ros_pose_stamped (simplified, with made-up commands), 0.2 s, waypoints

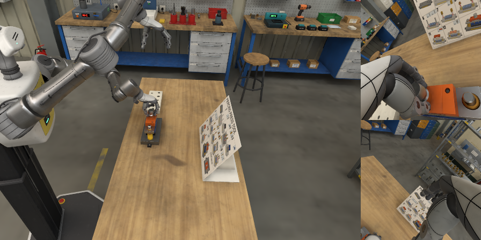R 659 130 573, 0 0 -100, 100 0 0, 104, tips 9 -10 133, 25 112 135, 7 113 135, -11 113 131. L 622 142 149, 0 0 -100, -97 -23 0, 27, tips 15 -29 135, 26 -72 136, 7 -73 136, -11 -44 71. Base. Camera 495 -1002 1031, 20 75 -63, 97 -24 3
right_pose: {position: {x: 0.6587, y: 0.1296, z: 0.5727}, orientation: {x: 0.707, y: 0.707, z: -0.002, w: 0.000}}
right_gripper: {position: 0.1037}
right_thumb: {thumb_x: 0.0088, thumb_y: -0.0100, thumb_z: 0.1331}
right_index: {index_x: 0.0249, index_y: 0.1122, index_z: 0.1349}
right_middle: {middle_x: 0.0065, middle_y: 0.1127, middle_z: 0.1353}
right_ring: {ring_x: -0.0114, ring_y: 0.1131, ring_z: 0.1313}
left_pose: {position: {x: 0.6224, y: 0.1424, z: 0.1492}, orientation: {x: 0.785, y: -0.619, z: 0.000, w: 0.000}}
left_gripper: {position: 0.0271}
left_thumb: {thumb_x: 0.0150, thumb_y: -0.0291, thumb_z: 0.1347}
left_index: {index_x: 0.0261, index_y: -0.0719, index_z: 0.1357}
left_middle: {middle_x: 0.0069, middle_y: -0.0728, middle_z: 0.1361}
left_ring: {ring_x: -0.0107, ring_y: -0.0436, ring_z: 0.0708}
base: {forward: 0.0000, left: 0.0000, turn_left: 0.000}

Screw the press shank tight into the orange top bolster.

right_pose: {position: {x: 0.6587, y: 0.1294, z: 0.5727}, orientation: {x: 0.707, y: 0.707, z: -0.001, w: 0.000}}
right_thumb: {thumb_x: 0.0088, thumb_y: -0.0099, thumb_z: 0.1331}
left_pose: {position: {x: 0.6226, y: 0.1421, z: 0.1490}, orientation: {x: 0.733, y: -0.680, z: -0.001, w: 0.001}}
left_gripper: {position: 0.0102}
left_thumb: {thumb_x: 0.0160, thumb_y: -0.0425, thumb_z: 0.1306}
left_index: {index_x: 0.0245, index_y: -0.0642, index_z: 0.1337}
left_middle: {middle_x: 0.0064, middle_y: -0.0646, middle_z: 0.1325}
left_ring: {ring_x: -0.0107, ring_y: -0.0436, ring_z: 0.0683}
